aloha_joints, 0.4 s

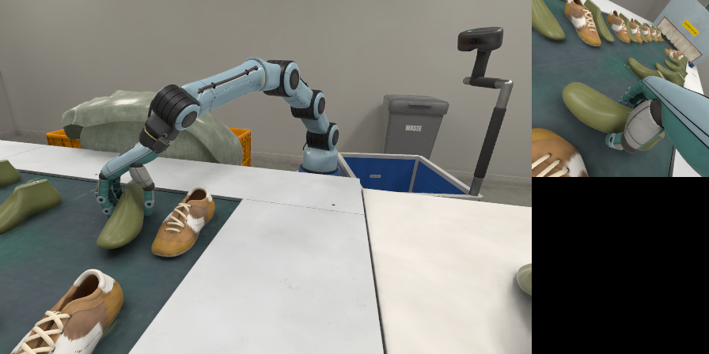R joints -59 49 6 47 -32 56 61, 797 765 35, 0 0 -100, 98 20 0, 54, tips 18 17 148, 25 89 150, 5 89 149, -15 88 145, -33 85 130. Camera 464 1353 363, 3 -93 -37, -100 -4 2
[-1.034, 0.855, 0.109, 0.812, -0.567, 0.977, 1.068, 0.47, 0.018, 0.017, 0.148, 0.025, 0.089, 0.150, 0.005, 0.089, 0.149, -0.015, 0.088, 0.145, -0.033, 0.085, 0.130]

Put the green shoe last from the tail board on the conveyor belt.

[-1.022, 0.888, 0.094, 0.765, -0.630, 1.145, 1.284, 0.34, 0.020, 0.049, 0.142, 0.024, 0.070, 0.146, 0.005, 0.079, 0.147, -0.014, 0.084, 0.144, -0.033, 0.085, 0.130]
